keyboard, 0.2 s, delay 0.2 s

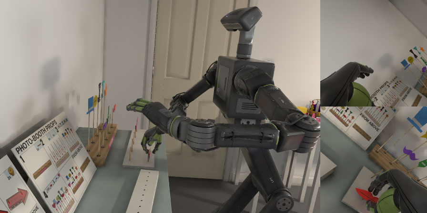R -4 538 1254, -6 100 1, -100 -6 -1, 17, tips 15 31 124, 24 63 125, 6 63 125, -10 40 66, -21 39 59. L -31 264 810, -57 62 54, 45 79 -42, 96, tips 15 12 123, 21 -106 124, 4 -106 125, -13 -107 122, -28 -104 102. Base. Camera 1371, 2 24 97, 100 -8 0

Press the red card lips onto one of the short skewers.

R> x8 thumb 0 4 0 index 0 -5 0 middle 0 -6 0
